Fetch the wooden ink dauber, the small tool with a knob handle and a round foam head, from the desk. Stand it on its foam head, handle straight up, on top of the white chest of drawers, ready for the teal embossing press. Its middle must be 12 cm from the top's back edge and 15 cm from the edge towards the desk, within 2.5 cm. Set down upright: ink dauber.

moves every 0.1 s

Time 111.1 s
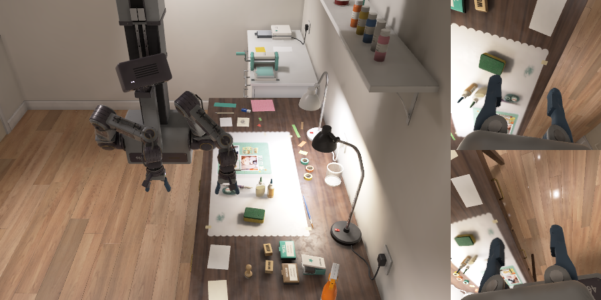C537 R429788556500600500400500502072e379718587 L500802567500600500400500502072e461711599

hold
L503504492499499500500
L508510479498497500500
L513516464496496500500
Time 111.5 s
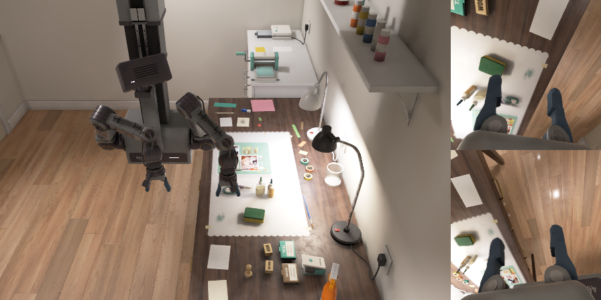C537 R429788556500600500400500502072e379718587 L502804563500600499400500500072e463712597

L517520453495495499500
L520524446495495499500
L521526443495495499500
L521527442494495500500
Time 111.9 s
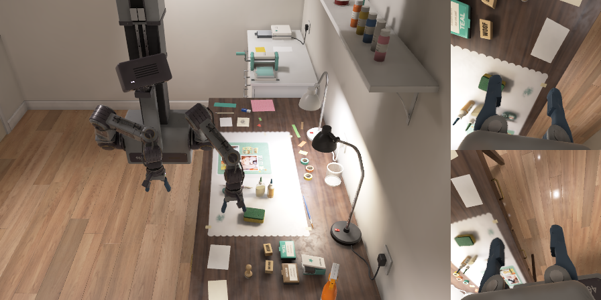C537 R429788556500600500400500502072e379718587 L508811546501600495400500495072e473717585

L521528442494495499500
L521530443494495499500
L520531444494495499500
L520533445494495499500
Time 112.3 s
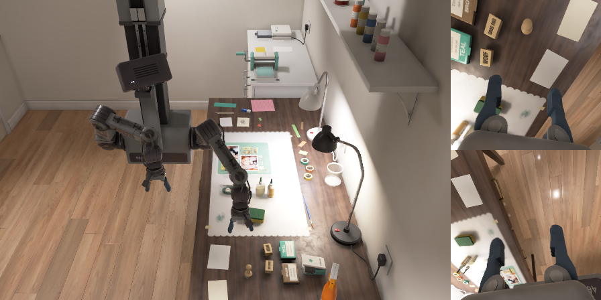C537 R429788556500600500400500502072e379718587 L514821527502599489401500489072e483727574

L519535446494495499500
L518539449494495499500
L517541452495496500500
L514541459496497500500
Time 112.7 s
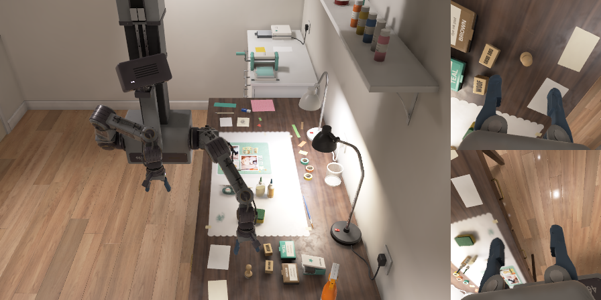C537 R429788556500600500400500502072e379718587 L520834511502599485401500484072e492743565

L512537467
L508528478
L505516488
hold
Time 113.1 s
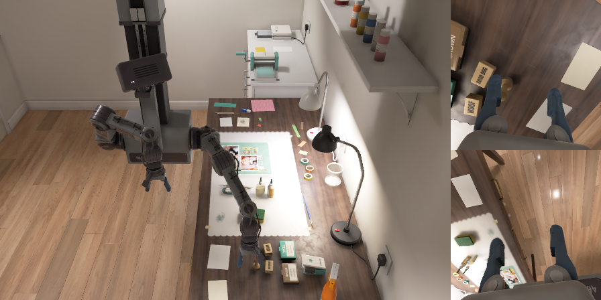C537 R429788556500600500400500502072e379718587 L523842504503599483401500483072e497757562

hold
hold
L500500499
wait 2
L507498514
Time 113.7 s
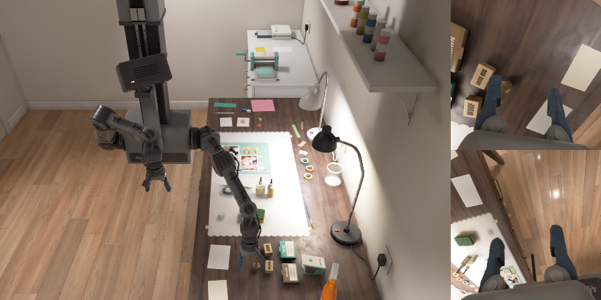C537 R429788556500600500400500502072e379718587 L523842503503598483401500483072e497758562

L514495527
L519493537
L520493538
L514495527
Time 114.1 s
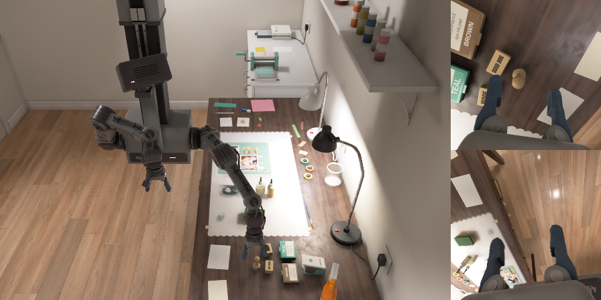C537 R429788556500600500400500502072e379718587 L528840514503598482401500483072e498750564

hold
L503499506
hold
hold
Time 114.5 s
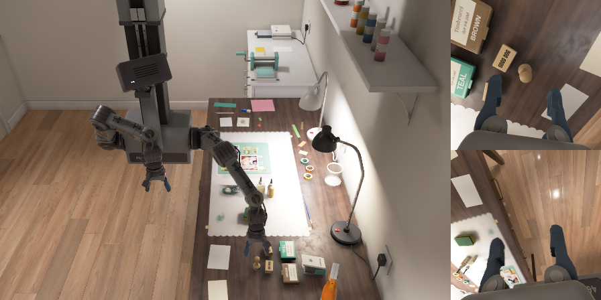C537 R429788556500600500400500502072e379718587 L530840517503598483401500483072e499748565

L500500500
L500506499500500500474
L501515498
L501524497
L501530497501500499500
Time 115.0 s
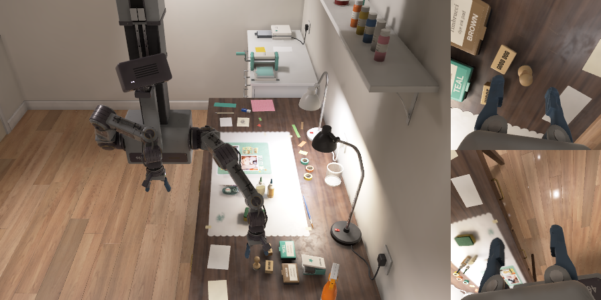C537 R429788556500600500400500502072e379718587 L530844516503598483401500483061e499751564

L501529497
L501525497
L501517498
L501510499
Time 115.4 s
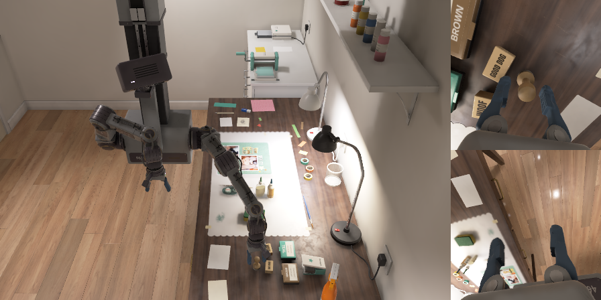C537 R429788556500600500400500502072e379718587 L530852515504599484401501483046e500759563

hold
hold
L500500499500500500460
L500500500500500500460
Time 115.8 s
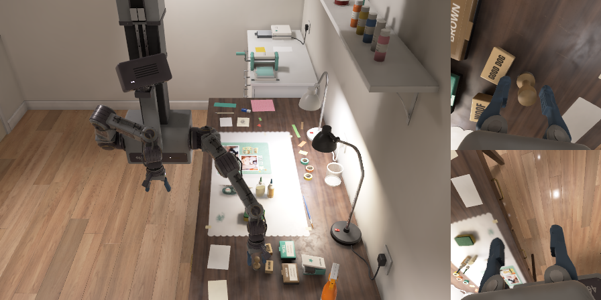C537 R429788556500600500400500502072e379718587 L530853515504599484401501483045e501760563

L500500500500500500460
L500500500500500500460
hold
hold
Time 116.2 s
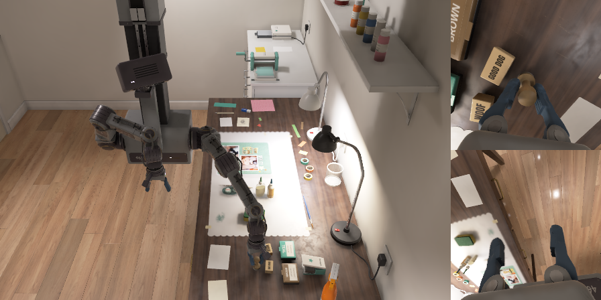C537 R429788556500600500400500502072e379718587 L530853515504599484401501483015e501760563

hold
hold
hold
hold
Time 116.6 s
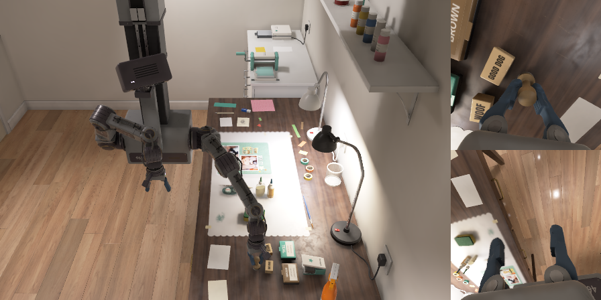C537 R429788556500600500400500502072e379718587 L530853515504599484401501483013e501760563

hold
hold
L500487502
L499474504500499500500
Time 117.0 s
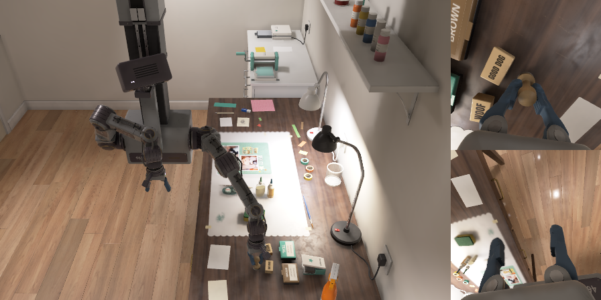C537 R429788556500600500400500502072e379718587 L530853515504599484401501483013e501759563

L500458507500495500500
L501447509500491501500
L503440512500488501500
L506436513500486501500
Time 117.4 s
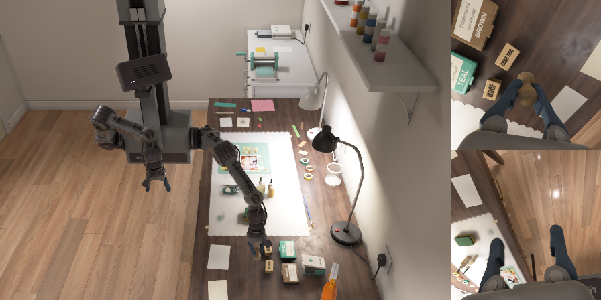C537 R429788556500600500400500502072e379718587 L531837518505598483403500475013e498745566

L508435514500485500500
L510435514501484500500e491460523
L512436515501484500500
L513436515501484501500
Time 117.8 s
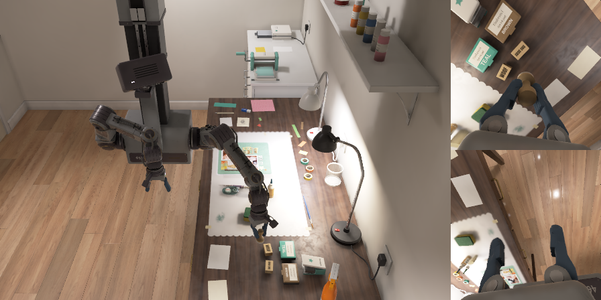C537 R429788556500600500400500502072e379718587 L534816522507598484409500459013e495731574

L515437515500485501500
L515438515500485501500
L515444514500485500500
L513452512501485500500
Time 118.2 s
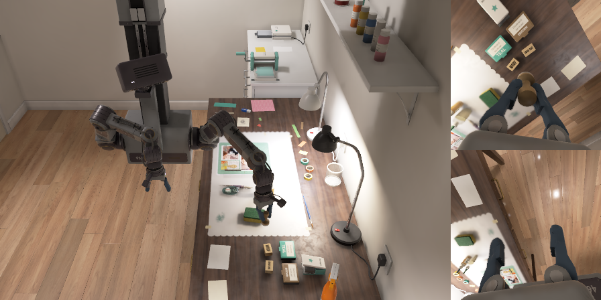C537 R429788556500600500400500502072e379718587 L538796527509598485417499445013e495722583

L509468508501489500500
L504483504
L501494502
hold
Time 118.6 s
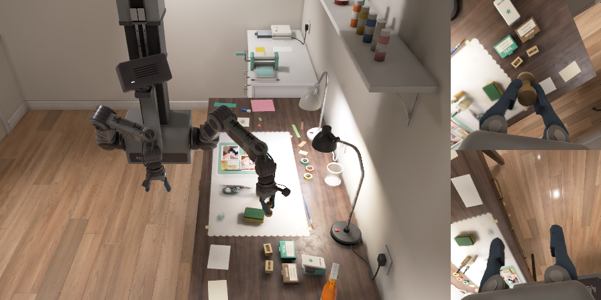C537 R429788556500600500400500502072e379718587 L540788529511598486422500437013e495719586

hold
hold
B498500502
B491501507
B482501516
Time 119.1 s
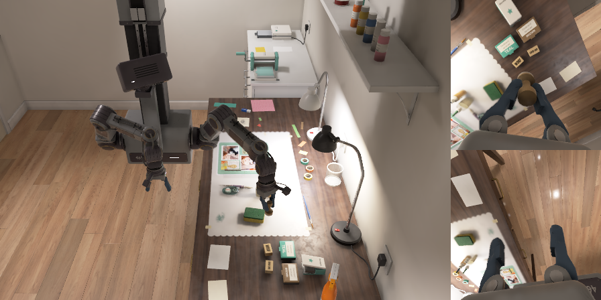C537 R430788557500600500400500501072e379718588 L541787531511598486423500436013e496719588

B472502524
B462502532
B454503539
B447503545
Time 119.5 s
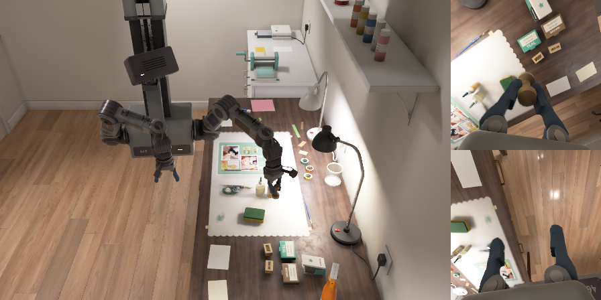C537 R438788574500600500400500492072e385718599 L551787558512598487429500429013e501719610

B442503549
B437502553
B433502557
B431502558
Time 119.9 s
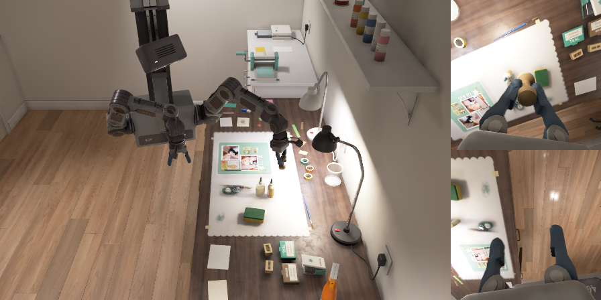C537 R448788604500600500403500476072e391718621 L562787607514598489441499419013e504719650

B432503558
B433502558
B435502556
B438502553
